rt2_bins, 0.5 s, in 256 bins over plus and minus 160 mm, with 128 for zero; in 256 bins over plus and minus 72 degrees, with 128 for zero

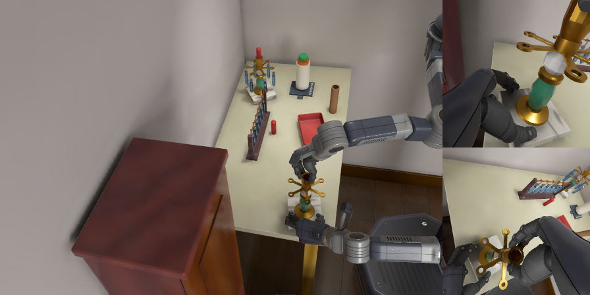R 538 48 206, -8 18 -98, 44 -88 -20, 24, tips 11 28 124, 24 65 125, 6 68 125, -10 43 56, -22 42 51. L 541 82 40, -3 -77 -64, -99 12 -9, 73, tips 21 -4 125, 24 -92 126, 9 -92 125, -10 -40 65, -21 -40 58. Base. Camera 724 829 1215, 5 -68 -73, -99 5 -11

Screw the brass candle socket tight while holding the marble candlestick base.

0 127 128 128 128 128 67 234 130 128 128 128 128 128 128 128 128 128 128 128 128 128 128 128 128 128 128 128 128 56 128 128 128 128 128 128 128 128 128 128 128 128 128 128 128 128 128 128
